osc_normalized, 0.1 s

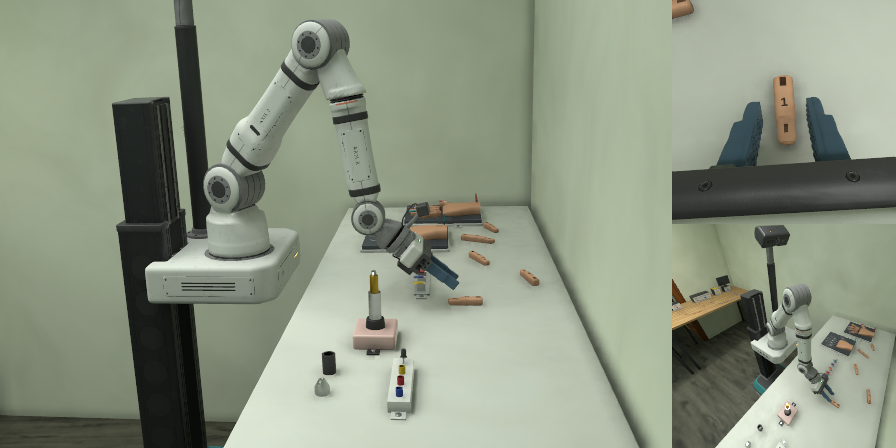R 559 -127 56, 78 1 -63, 2 -100 1, 35. Base. Camera 561 -1678 581, -15 96 -25, 99 14 -4

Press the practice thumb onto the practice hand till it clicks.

[-0.004, -0.001, -0.006, 0.000, 0.000, 0.000, 0.37, 0.000, 0.000, 0.000]
